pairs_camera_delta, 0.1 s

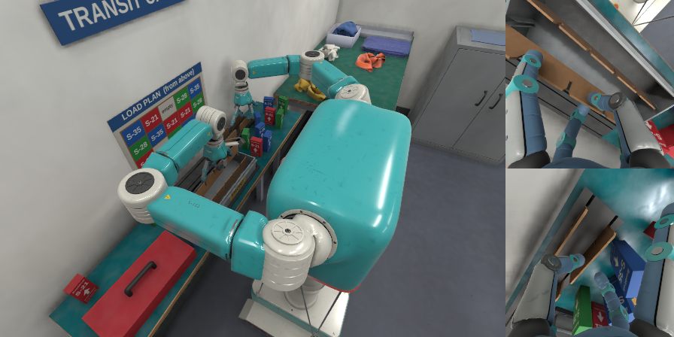R -37 -243 1156, 8 71 70, 81 37 -46, 22, tips 0 -18 123, 95 0 110, 0 18 123, -95 0 110. L -125 -5 885, -2 63 77, 83 45 -34, 0, tips 0 6 122, 75 0 122, 0 -6 122, -76 0 122. Base. Camera 744, -2 -69 -73

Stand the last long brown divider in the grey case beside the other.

R: grip=-1 thumb thumb_x=+0 thumb_y=+1 thumb_z=+0 index index_x=+2 index_y=+0 index_z=-2 middle middle_x=+0 middle_y=+1 middle_z=+0 ring ring_x=-2 ring_y=+0 ring_z=-2 | L: position x=+1 y=+3 z=+5 rotation rx=-2.3 ry=-1.0 rz=+1.0 grip=+1 thumb thumb_x=+0 thumb_y=-10 thumb_z=-6 index index_x=+0 index_y=+0 index_z=+0 middle middle_x=+0 middle_y=+15 middle_z=-9 ring ring_x=+0 ring_y=+0 ring_z=+0 | base forward=+0 left=+0 turn_left=+0.0
